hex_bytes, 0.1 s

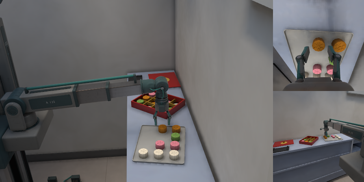R 88 877 1394, 0 100 0, 100 0 -7, 57. Base. Camera 938, -3 44 90, 100 6 0

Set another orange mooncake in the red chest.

7FF800835800800800669800800800
